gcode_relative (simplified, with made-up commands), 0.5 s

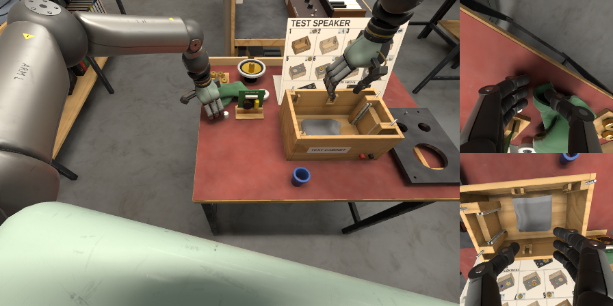R 643 -196 1016, 0 0 -100, -23 97 0, 56, tips 0 -38 145, 23 36 147, 0 36 147, -23 36 147. L 654 210 821, 10 -12 -99, 77 64 0, 26, tips 0 23 145, 23 -20 146, 0 -21 147, -23 -21 146. Base. Camera 123 16 1403, 52 12 -85, 23 -97 0

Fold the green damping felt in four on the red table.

T1 G91 G1 X0.0 Y0.0 Z0.0 A0.0 B0.0 C0.0 S56.4
T2 G91 G1 X1.4 Y-1.1 Z3.3 A0.0 B0.0 C0.0 S26.2
T2 M100 (index) 0.0 -1.8 0.0
